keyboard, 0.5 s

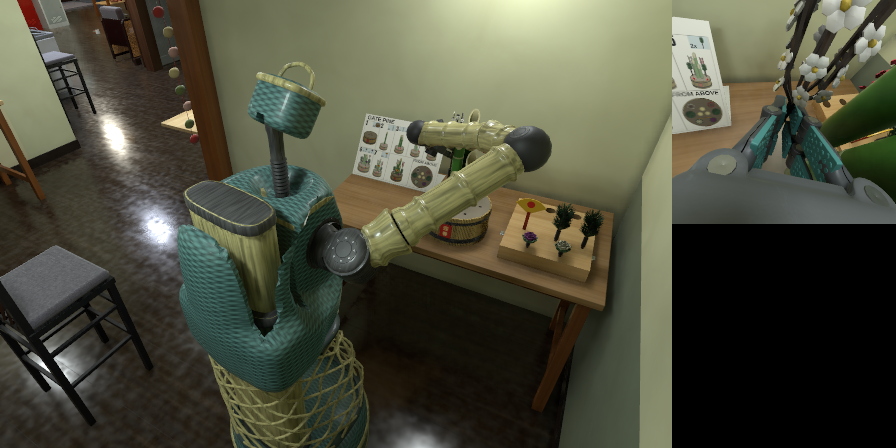R 426 775 1506, 67 58 47, 57 0 -82, 7. Base. Camera 1020, -2 59 80, 100 3 0

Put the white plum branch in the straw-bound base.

> f12 w1 x7
